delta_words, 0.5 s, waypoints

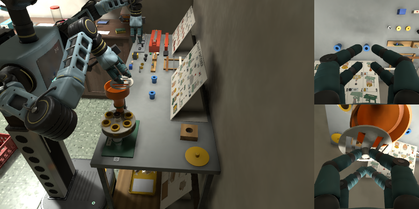R -125 440 696, 49 86 14, -27 0 96, 8, tips 18 -14 131, 19 10 131, -19 5 131, -19 -6 131. L -110 486 1158, 0 100 -1, 7 1 100, 15, tips 19 16 131, 19 -15 131, -19 -15 131, -19 15 131. Base. Camera 1631, 0 64 77, 100 0 0

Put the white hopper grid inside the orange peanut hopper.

R left 25 down 15 away 16 tipleft 1 close 8t500506498i500490496m500489495r500510495 L right 0 tipaway 0i500499500m500500500r500500500 B500500500
